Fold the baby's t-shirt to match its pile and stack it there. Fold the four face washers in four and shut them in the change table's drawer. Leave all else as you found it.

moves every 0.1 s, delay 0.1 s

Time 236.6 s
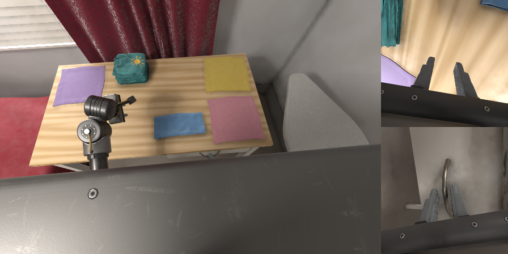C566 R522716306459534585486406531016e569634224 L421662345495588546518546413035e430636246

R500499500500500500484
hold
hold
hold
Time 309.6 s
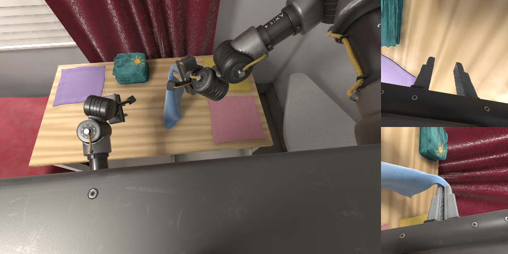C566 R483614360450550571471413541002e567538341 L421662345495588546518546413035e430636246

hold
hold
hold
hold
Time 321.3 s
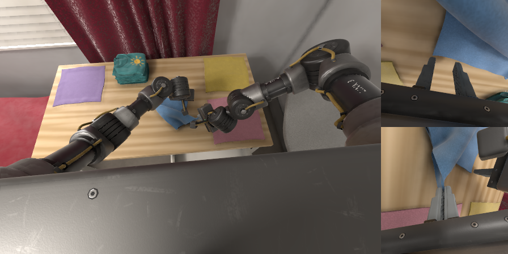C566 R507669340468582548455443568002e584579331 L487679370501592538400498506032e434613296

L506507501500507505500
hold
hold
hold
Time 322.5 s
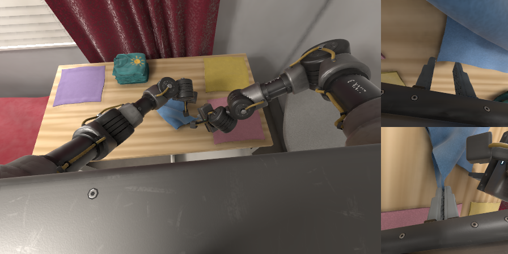C566 R507669340468582548455443568002e585579331 L490681370499592538401493514032e438611299

L501504500
L500509500
L500511500
L500511500
L500507500
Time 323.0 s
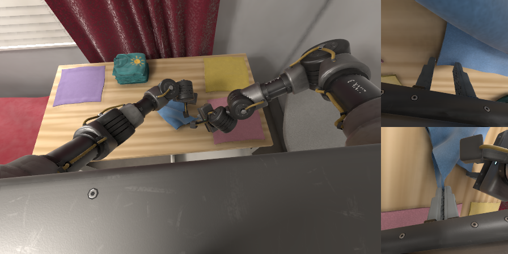C566 R507669340468582548455443568002e584579331 L490684370499592538401493514032e438610299

L499503500500501500494
L498502500
L497502500500500500487
L496502500
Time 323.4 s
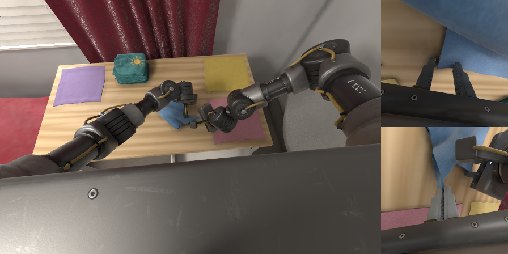C566 R507669340468582548455443568002e584579331 L490685371499592538401493515030e439610300

L496502500500500500492
L495502500
L496503500499500500496
L496503500
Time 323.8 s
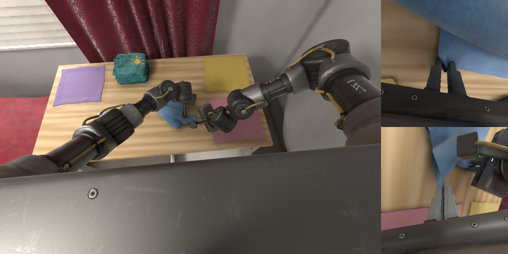C566 R507669340468582548455443568002e584579331 L488685371499592539401493515012e438611299

L496503500
L495503500
L494503500500500500495
hold
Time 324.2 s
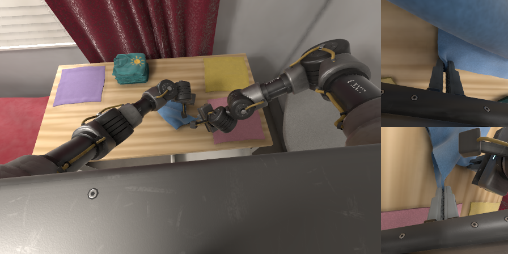C566 R507669340468582548455443568002e584579331 L487685371499592538401493515007e437611299

L497503500
hold
hold
R501496501501499500500 L496496500501495497500
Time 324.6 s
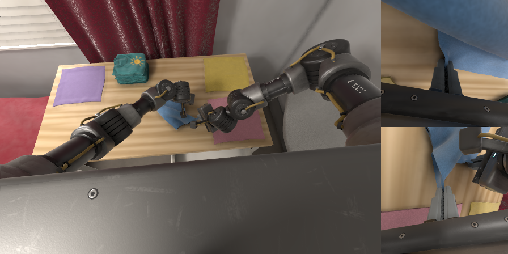C566 R507669340468582548455443568002e584579331 L487685371499592539401493515003e436611299

R502491501502499500500 L494489500502491494500
R503488502503498500500 L493483500503489493500
R502488502503498500500 L494481499503489493500
R502487503503497500500 L493480499503489492500
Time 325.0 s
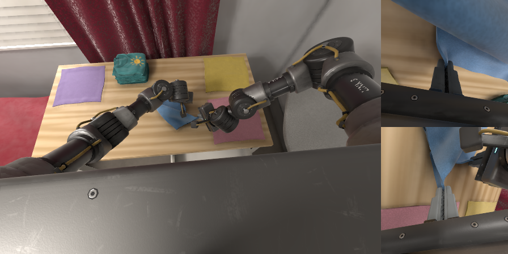C566 R508666340467581549454441566002e586577331 L485681370501591541400499505002e432613296

R501487502503497501500 L493481499503489492500
R501489503503497501500e510499497 L492484501503490493500e491509488
R500491503502497501500e511502495 L494488500502491494500
R500492503502497500500 L494489500502492494500
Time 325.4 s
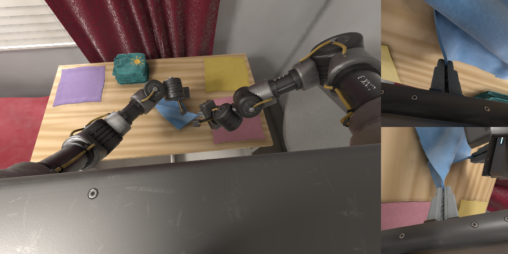C566 R508661342465578551452438562002e589575331 L482674370505589545401510491002e427617292

R499492503502497500500 L495489500503492494500
R499492503502496501500 L493489500503492494500
R499492504502496501500 L492490499502491494500
R499491505502497501500 L492490499502491494500
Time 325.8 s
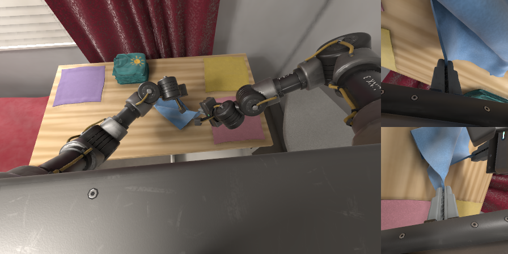C566 R508658343462577551449436558002e592574330 L480669370507587549404518480002e424619288

R498490505502497501500 L493489500502492493500
R499491505502496500500 L492489500503492493500
R499491506503496500500 L492488500503492494500
R499491506502496500500 L491488500502491494500
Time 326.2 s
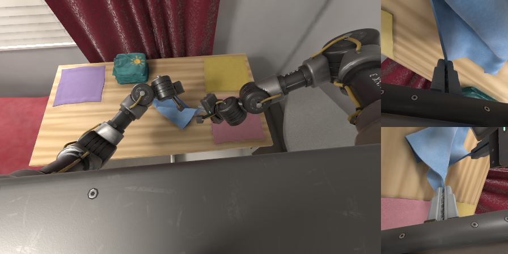C566 R508655345459575552447434554002e594571331 L477665370509585552409528470002e422621285

R499491506502497501500 L491489500502492494500
R499490507502497501500 L491489500502492494500
R498491506502497501500 L491489500502492494500
R498490506502496500500 L491489499502491493500
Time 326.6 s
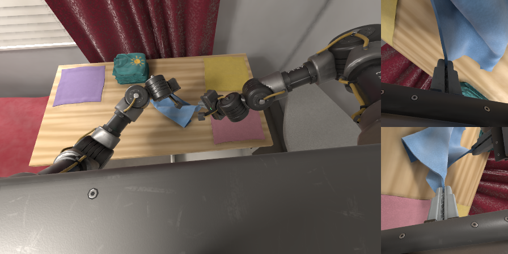C566 R507651348456573552445432549002e596569331 L473660370509583556415536461002e419623281

R498491507502496500500 L490488500503491493500
R498491507502496501500 L491488500503492494500
R499491506502497501500e502492501 L491489500502492494500
R499491507502497501500 L491489500502492494500
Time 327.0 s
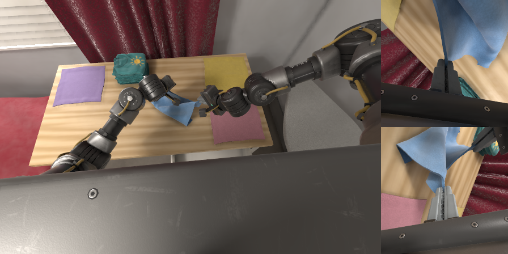C566 R506647350453572551443431544002e597566331 L470655370510580559424545453002e417625278

R498490507502496500500 L491488500503491493500
R498488509503495500500 L488485500503489493500
R496484512503493501500 L485482500504487491500
R495483514503493501500 L483479500504486491500
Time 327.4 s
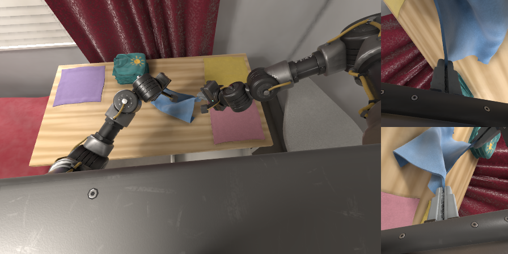C566 R506643353449570551441429539002e598562331 L466651370510577563435553445002e415626275

R494483515504493501500 L483479500504486491500
R493483515504492501500 L482479501504486491500
R493483515503492501500 L482480501504486491500
R492483517503493500500 L482480501504486491500
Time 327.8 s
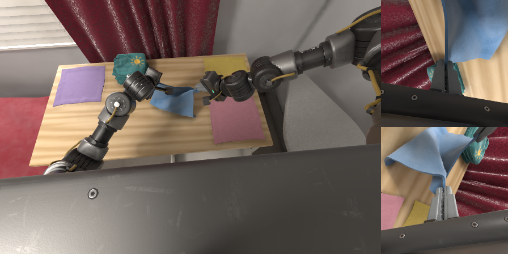C566 R503637359443567549439427529002e599557332 L459642370506572569454564438002e411626273

R491483517503493500500e496485504 L482479501504486491500
R490483517504492501500e495485504 L482480501504486491500
R490483517504492501500 L482480501505486490500
R490483518503493501500 L482480501505486491500
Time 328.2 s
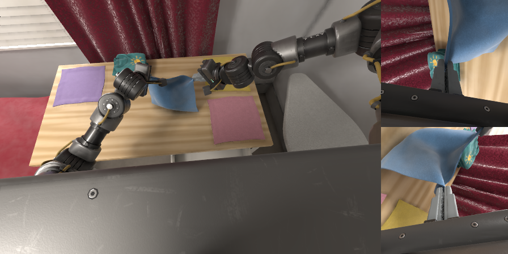C566 R500630366438564545437425519002e598552333 L451634371501568574475572435002e406624273

R489483518503493501500 L481480502504486491500
R488483519503492501500 L481480502504486491500
R489484518503493501500 L482482502504487491500
R493490512502496500500 L489488501502491494500
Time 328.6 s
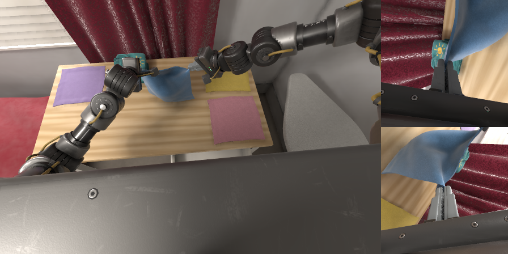C566 R495623373433561541436424509002e596547335 L444626371495563577498577437002e397620276

R497496505 L496496500
hold
hold
hold
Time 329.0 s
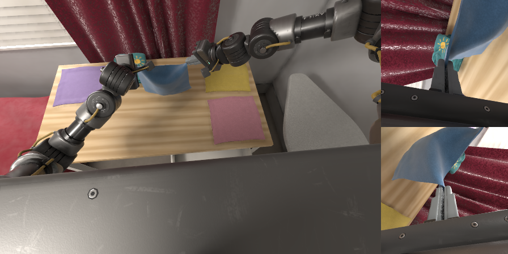C566 R494621377431561540436424505002e594546335 L441623371492562578507578438002e394617278

hold
R501504499 L499504499
R502508497 L498508497
R504511495 L498511495
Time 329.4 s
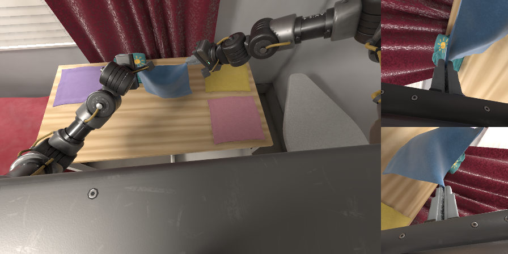C566 R494621377431561540436423506002e594546335 L441624371492562578507578438002e394617278

R503511494 L498512494499500500500
R503512492 L499513493
R502513491 L501514490
R502514487 L501515487499500500500
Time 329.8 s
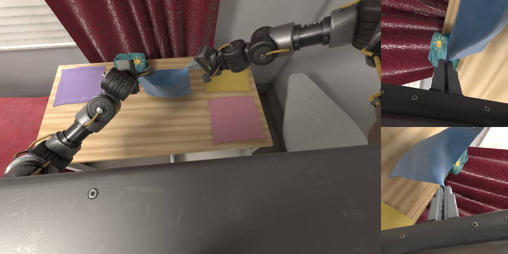C566 R495626374431561540436423506002e595550335 L440628369492563577507578438002e391617276

R501516483e502511498 L502515483
R502515479e504511497 L503516479
R502513477e504510497 L502513477499500500500
R502510476 L503509476
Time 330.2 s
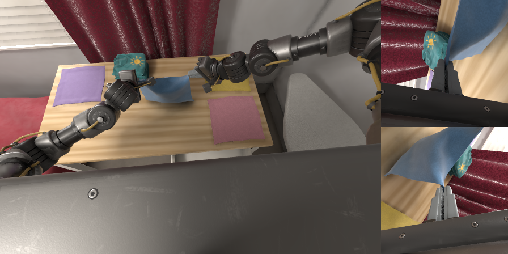C566 R496632368431561540436423506002e596554334 L441635363492563577507578437002e382610278

R502506477 L505506476
R503504478 L503503477499500500500
R502503478 L504503477e494458534
R502502478 L503503476e501453538
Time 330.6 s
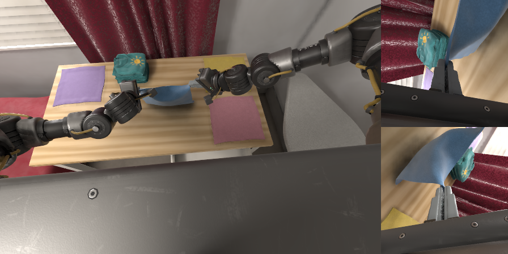C566 R497635359431561540436424506002e599558332 L442637354492564577506577437002e374594289

R502502478e509511493 L503502476e507451539
R503502478e511516491 L502502476e510460531
R502501477 L503502475e511472522
R502501477 L503502475e510482515
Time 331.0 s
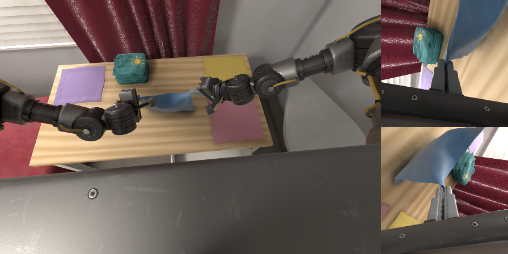C566 R498636350431561540436423506002e602562329 L443638345492564577507577437002e376574304

R502500479 L503500477e508491509
R501500486 L502500484
hold
hold
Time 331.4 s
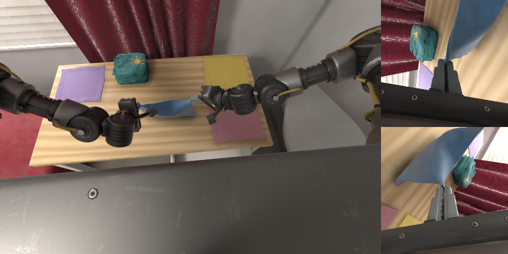C566 R498636342431561540436423506002e604566328 L443638337492564576507577436002e380569309

hold
R500500500
hold
hold
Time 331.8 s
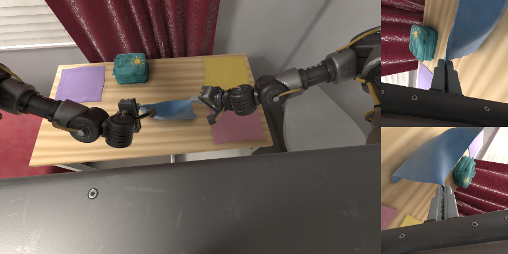C566 R498636342431561540436423506002e604566327 L443639336492564576507576436002e380569308

hold
R500506494500499499500 L501507492498500500500e499507497
R501513488500499498500 L502513484497500499500e498513494
R501517484500500497500 L502517478496500499500e499518492
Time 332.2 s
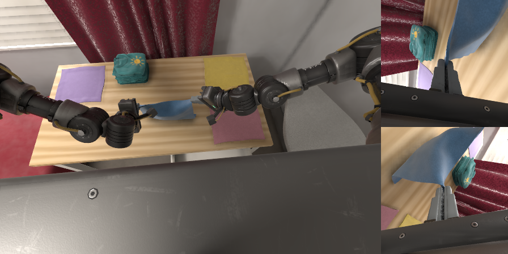C566 R498636341431561540436424505002e604566327 L444639336492565576506576435002e380570308

R501517483500500497500 L502516479496500500500e499519491
R502517483500500496500 L501518478495500500500e498521488
R502517484500500496500 L502518480496500499500e499519489
R501518485500500497500 L502519480495500499500e501517491
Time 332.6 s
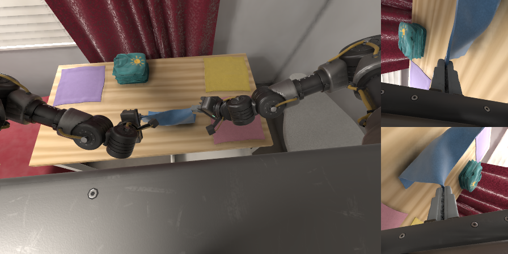C566 R499643335434564539432427505002e603572326 L444646327493569572507572431002e379577305

R501520484500500497500 L502519481495500499500e502515493
R502520484500500497500 L501520481495500500500e501517491
R502520484500500497500 L502521481495500500500e500518489
R502521484499500497500e499523488 L502521481494500499500e501517489
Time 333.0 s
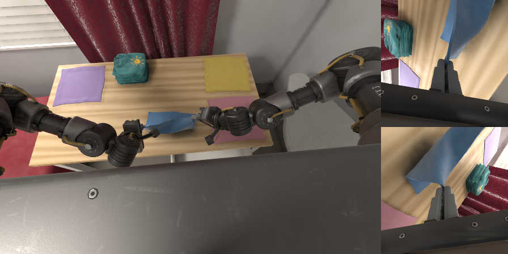C566 R500651328437567539429430505002e601579324 L445654319493573568507568427002e380583302

R501520484499500497500e502526484 L501520483495500499500e503512493
R501513490500500498500e503518487 L501513489e502507497
R501505496e501508494 Le501503498
Re500501499 L500501499
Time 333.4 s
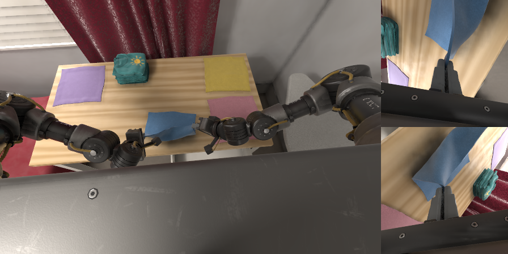C566 R500659323440570539426433506002e602588319 L446661313494577563508563423002e381588300

hold
hold
R499500503499500499500 L500500504497500500500
R499501506499499498500 L501501510495501499500
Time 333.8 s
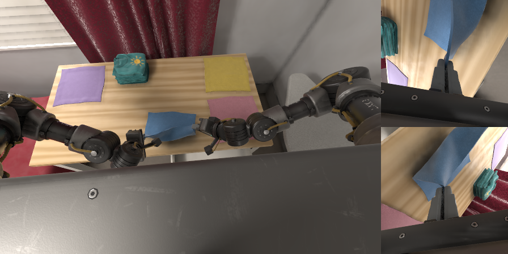C566 R500659323440569539426433506002e602588318 L446662313494578563508563423002e381588299

R499501508499499498500 L499501513494501499500e476533446
R499501507499499498500 L501499515496502498500e487539441
R500501508499498498500 L499499516496502499500e499549430
R501502508498498498500 L500498518497502499500e517550432
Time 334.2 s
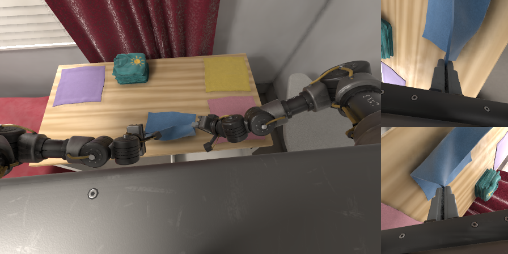C566 R500659325441571537425434506002e600585321 L446662317495583556507556418002e373602278

R502503508498499498500 L497500518496501500500e533552431
R501503508498499498500 L496501518496501501500e544544445
R500504508499498498500 L493502517495501501500
R500503509499498498500 L494503515495501500500
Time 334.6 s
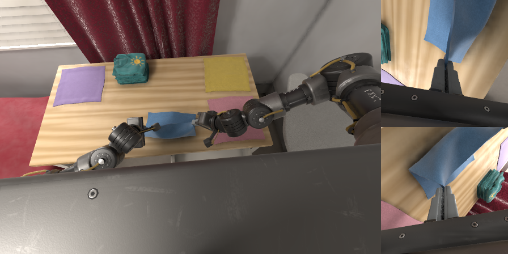C566 R500660329442574535423437506002e598582324 L445662323497586551506551414002e386624249

R501505511498498497500 L495505517493501500500
R501507515497498496500 L496506523490502500500
R501511519496497495500 L497510526487502500500
R501513519495496496500 L499512526486502500500
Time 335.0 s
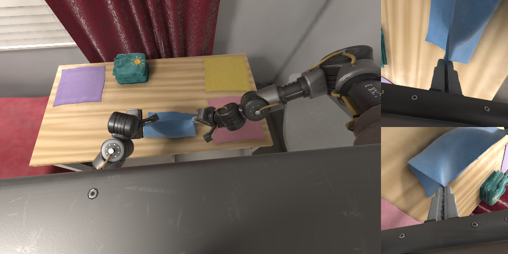C566 R500662334444577531420440505002e596579327 L443664330499591542504542409002e412634241

R501515519495496496500 L499514525485503501500
R501518518495496497500 L500516522485503500500
R501519516495496497500 L502517519486503500500
R502519514495496497500 L503517516486502500500
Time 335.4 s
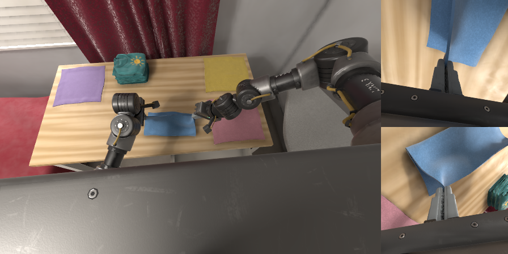C566 R500669341446581523417444505002e591576330 L442670340500597523500523403002e427634254

R502518512495496496500 L502517513487502500500
R502518511496497495500 L501516511488502500500
R501518508497498495500 L501516509489501500500
R501519506497498495500e483503503 L501516507489501501500
